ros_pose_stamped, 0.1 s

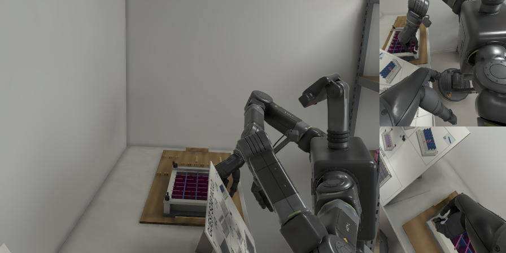R 376 21 102, 0 0 -100, 78 62 0, 10, tips 16 29 124, 15 65 126, 7 44 74, -10 40 66, -21 39 59. L 178 263 201, -58 5 -81, -34 89 30, 96, tips 15 12 123, 21 -106 124, 4 -106 125, -13 -107 122, -28 -104 102. Base. Camera 201 1240 659, 24 -94 -25, -97 -26 4
right_pose: {position: {x: 0.3763, y: 0.0209, z: 0.1016}, orientation: {x: 0.434, y: 0.901, z: -0.001, w: 0.001}}
right_gripper: {position: 0.0101}
right_thumb: {thumb_x: 0.0155, thumb_y: 0.0294, thumb_z: 0.1245}
right_index: {index_x: 0.0149, index_y: 0.0650, index_z: 0.1256}
right_middle: {middle_x: 0.0065, middle_y: 0.0439, middle_z: 0.0739}
right_ring: {ring_x: -0.0097, ring_y: 0.0404, ring_z: 0.0657}
right_little: {little_x: -0.0212, little_y: 0.0391, little_z: 0.0592}
left_pose: {position: {x: 0.1779, y: 0.2628, z: 0.2006}, orientation: {x: 0.215, y: -0.928, z: -0.092, w: 0.290}}
left_gripper: {position: 0.0960}
left_thumb: {thumb_x: 0.0151, thumb_y: 0.0120, thumb_z: 0.1231}
left_index: {index_x: 0.0211, index_y: -0.1057, index_z: 0.1242}
left_middle: {middle_x: 0.0040, middle_y: -0.1062, middle_z: 0.1253}
left_ring: {ring_x: -0.0125, ring_y: -0.1069, ring_z: 0.1215}
left_little: {little_x: -0.0281, little_y: -0.1044, little_z: 0.1022}
base: {forward: 0.0000, left: 0.0000, turn_left: 0.000}

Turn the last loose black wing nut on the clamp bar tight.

right_pose: {position: {x: 0.3765, y: 0.0213, z: 0.1158}, orientation: {x: 0.422, y: 0.907, z: -0.001, w: 0.001}}
right_gripper: {position: 0.0106}
right_thumb: {thumb_x: 0.0154, thumb_y: 0.0292, thumb_z: 0.1245}
right_index: {index_x: 0.0150, index_y: 0.0655, index_z: 0.1255}
right_middle: {middle_x: 0.0064, middle_y: 0.0439, middle_z: 0.0735}
right_ring: {ring_x: -0.0097, ring_y: 0.0404, ring_z: 0.0652}
right_little: {little_x: -0.0210, little_y: 0.0391, little_z: 0.0593}
left_pose: {position: {x: 0.1777, y: 0.2634, z: 0.2005}, orientation: {x: 0.215, y: -0.928, z: -0.093, w: 0.289}}
base: {forward: 0.0000, left: -0.0001, turn_left: 0.000}
